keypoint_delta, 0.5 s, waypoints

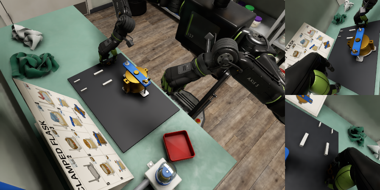R -128 695 681, 1 100 0, -92 1 -39, 19, tips 15 23 125, 15 71 125, 6 43 74, -10 40 66, -22 39 60. L 143 522 398, 0 100 0, 100 0 -7, 20, tips 15 -22 124, 15 -71 126, 6 -43 74, -10 -41 66, -22 -39 60. Base. Camera 1618, 6 82 57, 100 -7 0

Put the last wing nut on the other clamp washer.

R500501500486499494514499506t500512500i500491501m500500501r500500500l500500500 L500500500495500500504500499t501500500i500501500m500500500r500500499l500499500 B500500500
